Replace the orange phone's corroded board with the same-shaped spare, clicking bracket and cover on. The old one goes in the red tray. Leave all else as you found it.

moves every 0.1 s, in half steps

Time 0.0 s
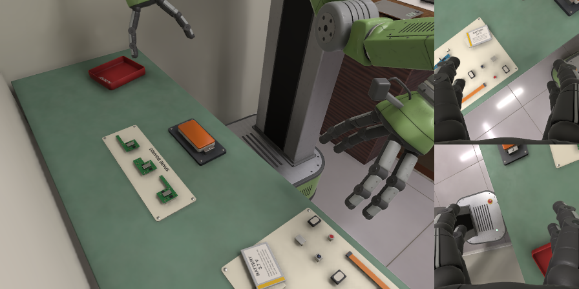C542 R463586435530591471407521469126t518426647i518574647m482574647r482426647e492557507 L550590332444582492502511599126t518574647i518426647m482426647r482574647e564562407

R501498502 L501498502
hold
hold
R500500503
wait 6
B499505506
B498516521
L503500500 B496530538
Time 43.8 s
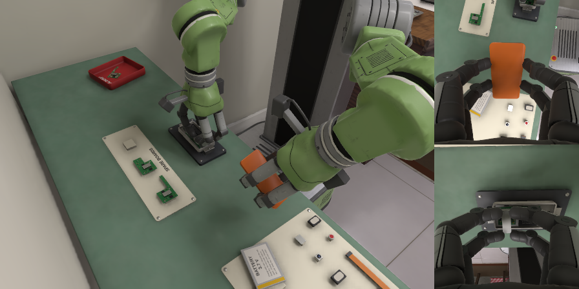C542 R490616379500600500441500581007t518488630i518511630m482512630r482489631e505557455 L519594331461584538570500572040t518528647i518472646m482472646r482528646e565552381

R501502502
hold
hold
R500506504499502498500
R500514504499506498500
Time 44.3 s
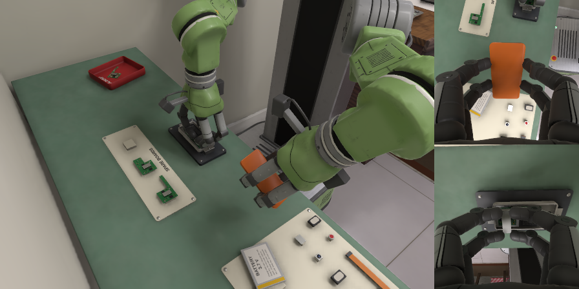C542 R490617379500600500442500581007t518488630i518511630m482512630r482489631e505557455 L519594331461584538570500572040t518528647i518472646m482472646r482528646e565552381

R500516504
R499514503
R502510504
R500510504
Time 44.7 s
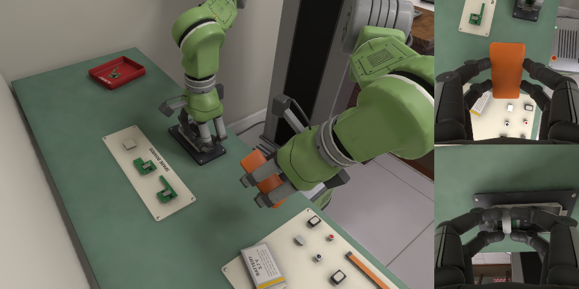C542 R490619379500600500443501582007t519488630i518511630m482512630r482489631e505558455 L519594331461584538570500572040t518528647i518472646m482472646r482528646e565552381

hold
hold
R500506504t500503498i500494497m500494497r500506497
R500502504t500500501i500499500m500499500r500501500
Rt500499500i500501500m500501500r500499500
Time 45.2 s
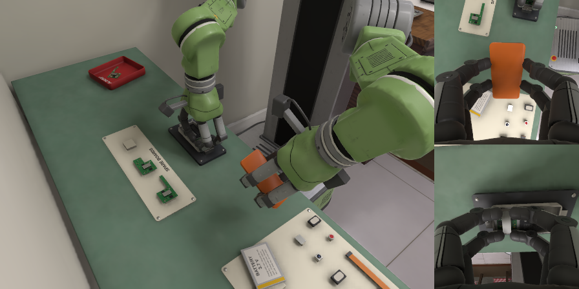C542 R490619379501600500443501582008t519488630i518511630m482512630r482489631e505558455 L519594331461584538570500572040t518528647i518472646m482472646r482528646e565552380

Rt500498500i500502500m500502500r500498500
Rt500497500i500503500m500503500r500497500 Li501520494m501520494r501480494
R500498504t500496500i500504500m500504500r500496500 Li501520494m501520494r501480494
R502482504t500492501i500509501m500511501r500488501 Li501519494m501520494r501480494
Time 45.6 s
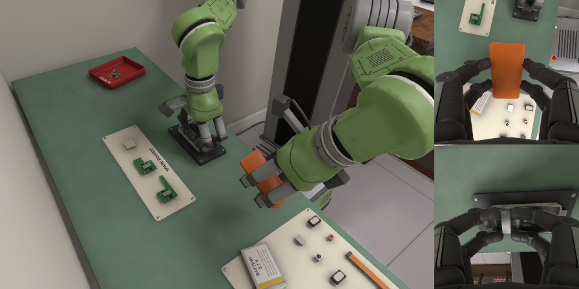C542 R490619380501600500443500582013t518485630i518514630m482514630r482487630e505558455 L519594331461584538570500572040t518528647i518472646m482472646r482528646e565552381

R497462504499500503500t500487501i500514500m500516500r500483500 L500500504i501519494m501520494r501480494
R479446512493498510500i500512500m500512500r500487500 L491500519496502497500i501520494m501520494r501480494
R457442522488496517500i500508500r500493500 L478502539492504493500i501520494m501520494r501480494
R437454531483496521500m500502500 L464506561486504489500i501520494m501520494r501480494
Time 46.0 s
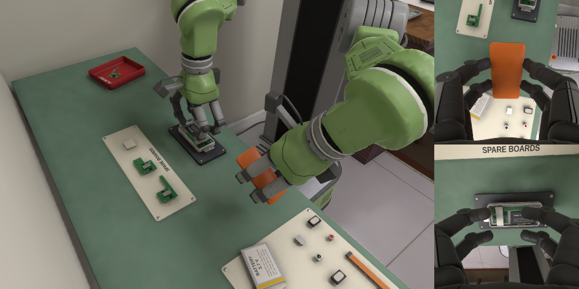C542 R485609382494600495442501581038t518473631i518527630m482528630r482472631e505558460 L517595335464586536571500571040t518528647i518472646m482472646r482528646e565554384

R425468537481496525500 L453508579482506486500i501519494m501520494r501480494
R423476538480496527500 L448510588481508482500i501519494m501520494r501480494
R422476536479496530500 L447512589481508482500i501520494m501520494r501480494
R424478535479496530500 L445512590479508483500i501520494m501520494r501480494
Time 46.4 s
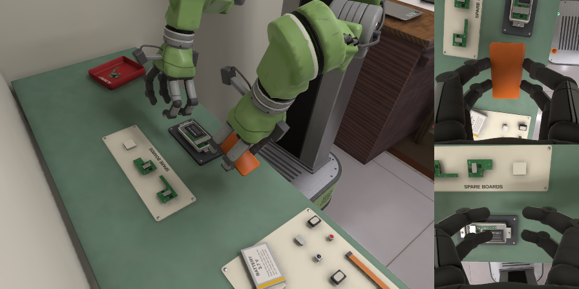C542 R467603389475594479439502579040t519472631i518528630m482528630r482472631e506562474 L506598352477594524574501567040t518528647i518472646m482472646r482528646e562560399

R424478535479496530500 L446512592481508482500i501519494m501520494r501480494
R423478538479496530500 L446512593481508482500i501519494m501520494r501480494
R425478537478496528500 L446514592481508482500i501519494m501520494r501480494
R431480532481496526500 L448518588482508484500i501519494m501520494r501480494
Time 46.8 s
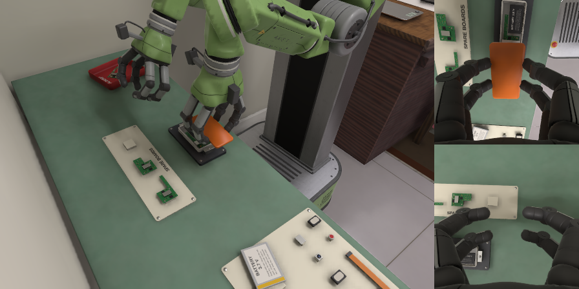C542 R450598396457582463436501577040t519472631i518528630m482528630r482472631e508567487 L494601372491599510579501562040t518528647i518472646m482472646r482528646e559563409

R440484528482498524500 L453522579482508486500i501519494m501520494r501480494
R456488523486498518500 L466534555489506490500i501520494m501520494r501480494
R468490517491498513500 L482546533494502496500i501519494m501520494r501480494
R480494509495500509500 L495540513i501519494m501520494r501480494
